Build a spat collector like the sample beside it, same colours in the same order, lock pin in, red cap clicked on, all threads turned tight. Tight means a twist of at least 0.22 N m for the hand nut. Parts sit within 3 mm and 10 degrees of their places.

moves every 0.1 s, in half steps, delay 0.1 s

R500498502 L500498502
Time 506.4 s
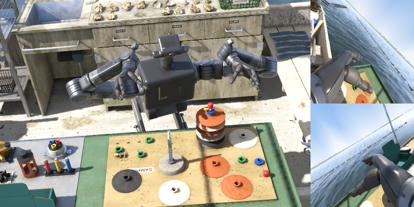C539 R456770610552527419423476441096t515488623i521606624m504606625r487607622l472604602e383802661 L578798649478523405402495521096t515512623i521394624m504394625r487393622l472396602e623831723

R499494504 L499494504
R499484506e503494495 L499484506e496498491
R496470509498500500500e503484495 L496470507498500500500e493492486
R496460509e503472496 L496458507e490482490
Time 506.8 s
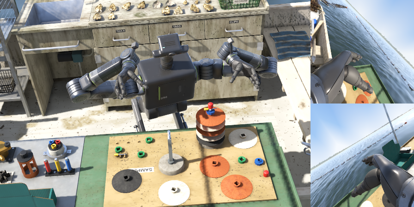C539 R456768611553527419423476441096t515488623i521606624m504606625r487607622l472604602e384802660 L579796649478523405402495522096t515512623i521394624m504394625r487393622l472396602e622831722

R496454507e502464502 L497452505e491472496
R499444506e505458503 L499446504e488466491
R500444502e508458502 L500446502e486468487
R500446500e505458503 L500446502e488466491
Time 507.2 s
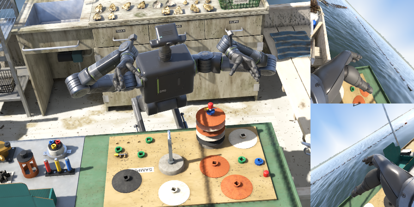C539 R456758612553527419423475442096t515488623i521606624m504606625r487607622l472604602e384795660 L578786650478522405402496522096t515512623i521394624m504394625r487393622l472396602e620826720

R500456500e501460504 L500454502e490468500
R500454502e501458506 L500452502498500500500e491466502
R500454502498500500500e501460506 L500454500e491468502
R500458502e501462506 L498458500e492468500
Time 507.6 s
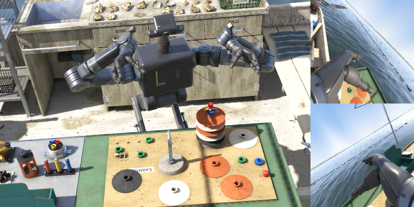C539 R456748612553526419423475442096t515488623i521606624m504606625r487607622l472604602e385786661 L578776650478522405402496522096t515512623i521394624m504394625r487393622l472396602e618819720

R500460500e501462504 L498460500e490470500
R498456500e501458504 L500458500e490466500
R498454500e501456504 L500454500e490464500
R500452500e501454504 L500452500e490462498
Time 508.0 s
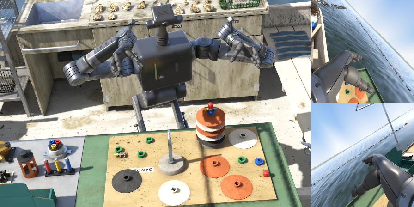C539 R456740612553526419423475442096t515488623i521606624m504606625r487607622l472604602e385778662 L578768650478522405402496522096t515512623i521394624m504394625r487393622l472396602e616813720

R500454500e503456505 L500454500502500500500e491464496
R500458500e502460502 L500458500e491468496
R500456498502500500500e504458503 L500456500e489468494
R500456498e504458501 L500456500e489468494
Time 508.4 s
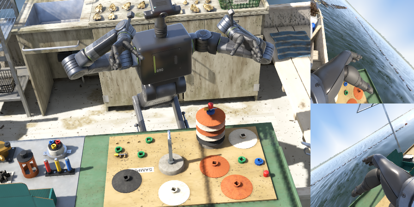C539 R456731612553526419423475442096t515488623i521606624m504606625r487607622l472604602e385770663 L578759650478522405402496522096t515512623i521394624m504394625r487393622l472396602e614805719

R500456498e504460501 L500456500e489468494
R500458500e502460500 L500456498e489470492
R500456500e502458500 L500454498e486470487
R500456500e502460498 L500458500e485474485
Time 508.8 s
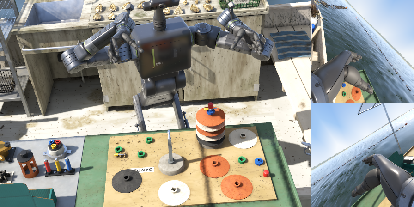C539 R456722611553527419423475442096t515488623i521606624m504606625r487607622l472604602e386761663 L578750649478522405402496522096t515512623i521394624m504394625r487393622l472396602e612799718

R500460498e503464496 L500460500e485476485
R500470500e501470496 L500470500e484484487
R500480500e501482496 L500480500e483496484
Re503494496 Le483506484
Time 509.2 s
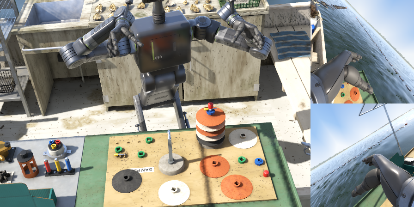C539 R456715611553527419423475442096t515488623i521606624m504606625r487607622l472604602e387754663 L578743649478522405402496522096t515512623i521394624m504394625r487393622l472396602e609795715

hold
L500498502
R499496504500500500500
hold
hold
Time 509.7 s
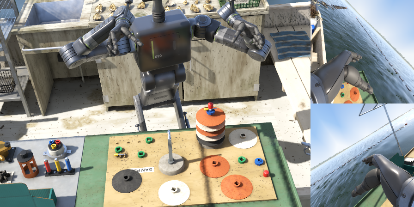C539 R456715610552527419423476442096t515488623i521606624m504606625r487607622l472604602e387754662 L578743649478522405402496522096t515512623i521394624m504394625r487393622l472396602e607796713

B503505502
B509516507
B517530512
B523540516
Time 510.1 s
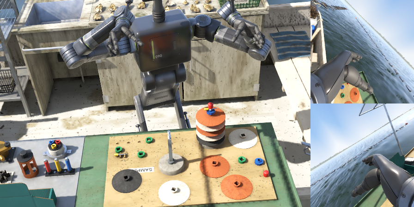C539 R458715610553527420423476441096t515488623i521606624m504606625r487607622l472604602e390753661 L580742649479522405402496521096t515512623i521394624m504394625r487393622l472396602e610796713

L524506495502500502500 B525542517
B521536515
B514524510
hold
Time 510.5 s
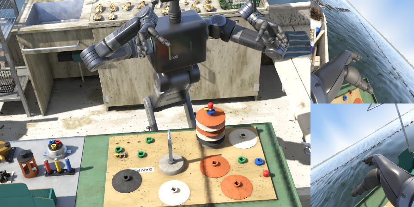C539 R488715604557528422426475437096t515488623i521606624m504606625r487607622l472604602e413753652 L608744649483523404401494516096t515512623i521394624m504394625r487393622l472396602e630796715

hold
hold
hold
hold
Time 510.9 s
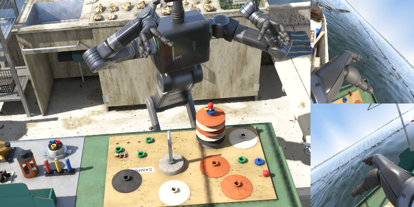C539 R485715604557526422426476437096t515488623i521606624m504606625r487607622l472604602e414754652 L605742650483523404401496516096t515512623i521394624m504394625r487393622l472396602e632795714

hold
hold
hold
hold
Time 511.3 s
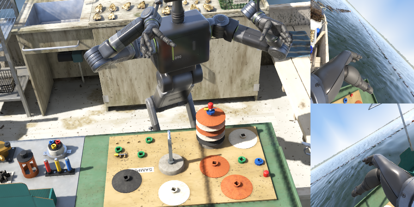C539 R489715604557527423427475437096t515488623i521606624m504606625r487607622l472604602e416753651 L609744649484523404401495516096t515512623i521394624m504394625r487393622l472396602e632795715

hold
hold
E494506
E473527
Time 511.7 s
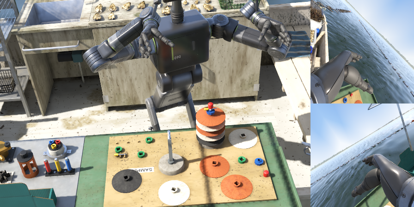C539 R488715604557527423426476437096t515488623i521606624m504606625r487607622l472604602e415753651 L607743649484523404401495516096t515512623i521394624m504394625r487393622l472396602e632795715

E443557
E417583
E408592
E423577
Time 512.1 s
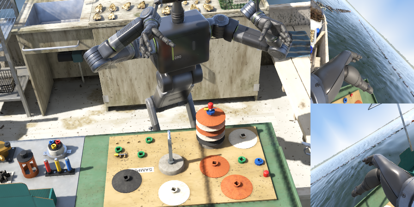C539 R488715604557527423426476437096t515488623i521606624m504606625r487607622l472604602e415753651 L608743649484523404401495516096t515512623i521394624m504394625r487393622l472396602e632795715

hold
R500498502
hold
hold
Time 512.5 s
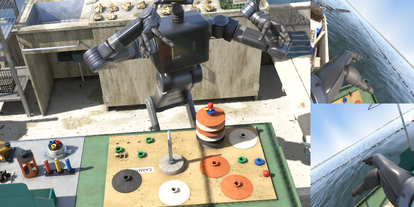C539 R488715604557527423426476437096t515488623i521606624m504606625r487607622l472604602e415753651 L608743649484523404401495516096t515512623i521394624m504394625r487393622l472396602e632795715

hold
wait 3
Li499500500m500513500r500505501
Li496500500m500539491r500528499l501515506
Li495500500m501557468r501560478l505546502
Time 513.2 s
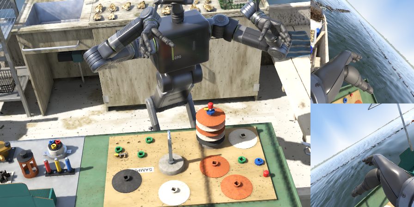C539 R488715604557527423426476437096t515488623i521606624m504606625r487607622l472604602e415753651 L608743649484523404401495516096t515512623i521394624m504401625r487396622l472396602e632795715

Li495500500m502548453r502560452l507564478
Lm502524459r503536447l506549454
Lm501506478r502509465l503521458
Ll500500478
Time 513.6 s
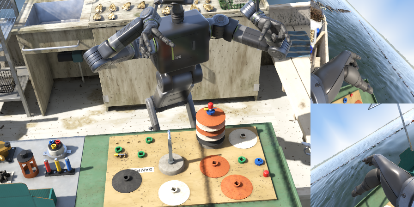C539 R488715604557527423426476437096t515488623i521606624m504606625r487607622l472604602e415753651 L608743649484523404401495516072t515512623i515395624m506456578r490460573l478463574e632795715

Ll500499493
Lm500500499r500500499l500499497
Ll501500498
R500498502 Ll501500498
R505500503502496498500 Ll501500499
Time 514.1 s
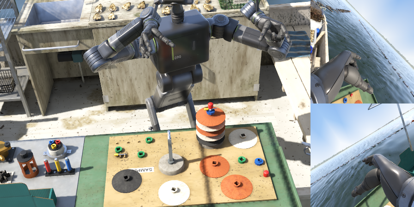C539 R488715604557527423426476437096t515488623i521606624m504606625r487607622l472604602e415753651 L608743649484523404401495516072t515512623i515395624m506456574r490460566l478461560e632795715

R513504504503492493500
R523508502506486489500
R531512504508482486500e498504500
R540514507511476482500e494502503
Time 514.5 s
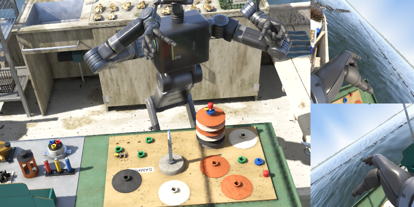C539 R492716604564526427430481431096t515488623i521606624m504606625r487607622l472604602e416754651 L608743649484523404401495516072t515512623i515395624m506456574r490460566l479461560e632795715

R547516512516470475500e496506501
R556518516520464468500e497514496
R561520523526460463500e495516497
R565518533531458458500e495516497
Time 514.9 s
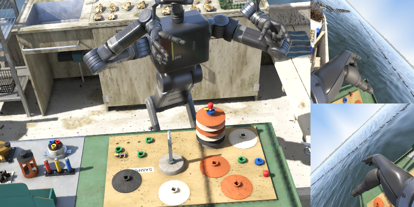C539 R503720607582520446444502417096t515488623i521606624m504606625r487607622l472604602e415756651 L608743649484523404401495516072t515512623i515395624m506456574r490460566l479461560e632795715

R567514543538456452500e495516497
R566508551545454447500e493518497
R562500560552452442500e491520498
R555492567561450436500e491522498
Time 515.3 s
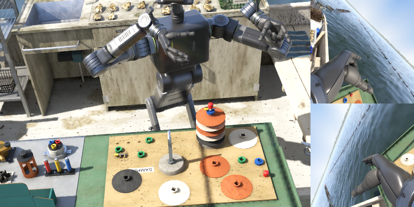C539 R517722617597500477479540411096t515488623i521606624m504606625r487607622l472604602e414759650 L608743649484523404401495516072t515512623i515395624m506456574r490460566l479461560e632795715

R544480571573448432500e491526498
R532466571581450430500e488524500
R517454568590450426500e490526500
R501440561598448425500e492526499
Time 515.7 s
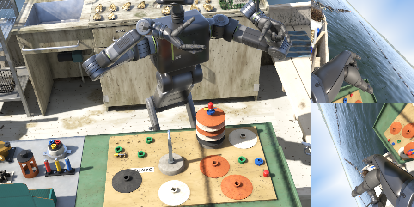C539 R525716631591459499534577445096t515488623i521606624m504606625r487607622l472604602e413763649 L608743649484523404401495516072t515512623i515395624m506456574r490460566l479461560e632795715

R486434545603448428500e490528500
R475432529605448430500e490528500
R463434511607448429500e494528499
R453440490607450429500e492532499
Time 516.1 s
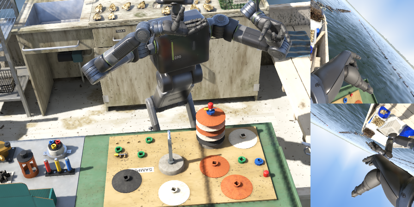C539 R521702638564425482577561520096t515488623i521606624m504606625r487607622l472604602e411768649 L608743649484523404401495516072t515512623i515395624m506456574r490460566l479461560e632795715

R444448470611450431500
R438460450611450431500
R432474431613452428500
R431494415611456429500
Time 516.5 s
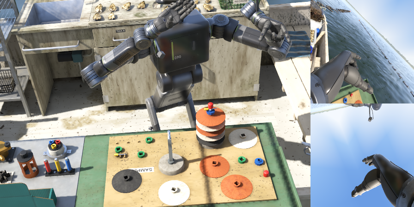C539 R509693629541431441572485567096t515488623i521606624m504606625r487607622l472604602e409773650 L608743649484523404401495516072t515512623i515395624m506456574r490460566l479461560e632795715

R432514405611458427500
R432536399609462427500e492528501
R436558396605470428500e491522506
R439576401601476428500e489518508
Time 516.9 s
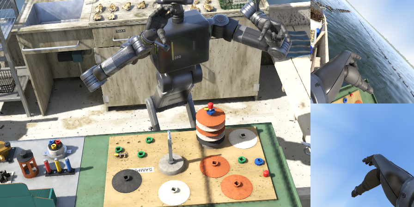C539 R495699608538471412528413541096t515488623i521606624m504606625r487607622l472604602e407779650 L608743649484523404401495516072t515512623i515395624m506456574r490460566l479461560e632795715

R445594411597484429500e491522506
R449608422593490432500e493520505
R453620433590498435500e493518505
R456622449582504440500e491512508
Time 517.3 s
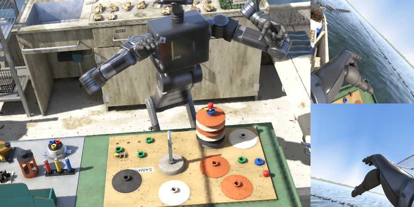C539 R485720590545513411481405476096t515488623i521606624m504606625r487607622l472604602e405783652 L608743649484523404401495516072t515512623i515395624m506456574r490460566l479461560e632795715

R461622465578508447500
R463622478572512452500
R466616492566516459500
R470608502561518466500e495506505
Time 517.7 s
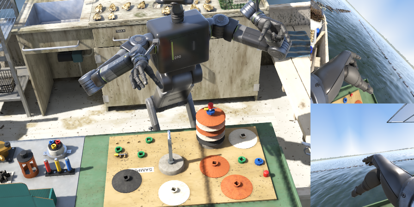C539 R477746584550540423449442436096t515488623i521606624m504606625r487607622l472604602e404786654 L607743649484523404401495516072t515512623i515395624m506456574r490460566l479461560e632795715

R471598509554520472500
R475586517549520477500
R477574520541518482500
R480562522536516487500
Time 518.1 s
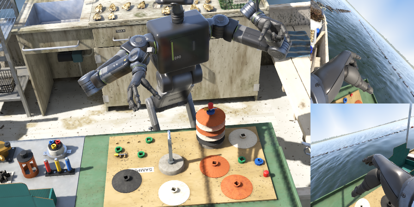C539 R471767586550557435432479430096t515488623i521606624m504606625r487607622l472604602e402788655 L608743649484523404401495516072t515512623i515395624m506456574r490460566l479461560e632795715

R483552519529514491500
R487538519523512492500
R490528514517510495500
R494516511510506498500
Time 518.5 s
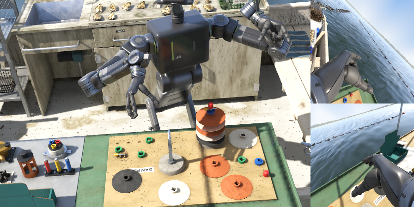C539 R468777589549565442425498434096t515488623i521606624m504606625r487607622l472604602e402790655 L607743649484523404401495516072t515512623i515395624m506456574r490460566l479461560e632795715

R497506507504502499500
hold
hold
hold
hold
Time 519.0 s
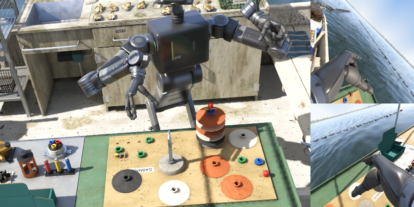C539 R467779590548567443424500436096t515488623i521606624m504606625r487607622l472604602e402790655 L607743649484523404401495516072t515512623i515395624m506456574r490460566l479461560e632795715

hold
R503496504
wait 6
Ri498500500m500487500r500495501
Ri496500500m500461491r500472499l501485506
